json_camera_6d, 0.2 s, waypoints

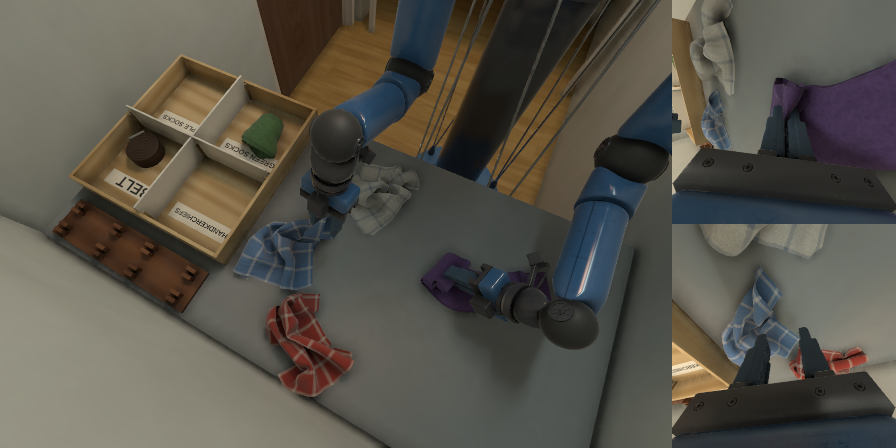R -20 -3 666, -9 55 83, 82 52 -25, 39. L 247 108 701, -46 -19 87, 53 72 44, 8. Base. Camera 731, -4 -37 -93
{"right": {"position": [-0.020, -0.003, 0.666], "rotation": [0.567, -0.655, 0.499, 0.819, 0.515, -0.254], "gripper": 0.039}, "left": {"position": [0.247, 0.108, 0.701], "rotation": [0.707, -0.668, 0.234, 0.534, 0.720, 0.443], "gripper": 0.008}, "base": [0.000, 0.000, 0.000]}

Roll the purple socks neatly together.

{"right": {"position": [-0.020, -0.003, 0.666], "rotation": [0.567, -0.655, 0.499, 0.819, 0.515, -0.254], "gripper": 0.039}, "left": {"position": [0.250, 0.111, 0.702], "rotation": [0.701, -0.671, 0.242, 0.521, 0.713, 0.469], "gripper": 0.007}, "base": [0.000, 0.000, 0.000]}
